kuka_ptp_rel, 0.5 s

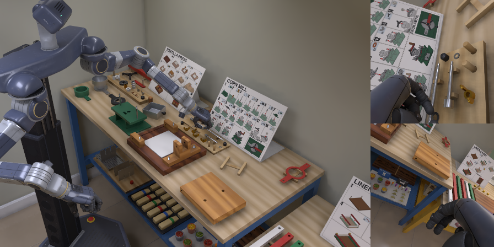R joints 97 63 -79 101 91 -78 -47, 391 -373 207, 0 0 -100, 71 71 0, 44, tips 15 17 124, 24 77 125, 6 77 126, -10 40 66, -21 39 59. L joints 72 74 -116 74 40 -32 41, 526 485 56, -1 23 -97, -99 -14 -2, 2, tips 18 -34 106, 19 -58 108, 7 -44 64, -10 -41 58, -22 -41 52. Torso joints 693. Base. Camera 1046 -1105 1172, -31 78 -54, 93 37 1

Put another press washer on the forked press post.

R: PTP_REL {A1 -0.10, A2 0.24, A3 0.00, A4 -0.03, A5 0.19, A6 0.07, A7 0.11}
L: PTP_REL {A1 2.54, A2 18.46, A3 0.68, A4 16.85, A5 19.90, A6 0.30, A7 -12.43}
L: GRIP(0.5)
SET_torso({t1 -1.0})
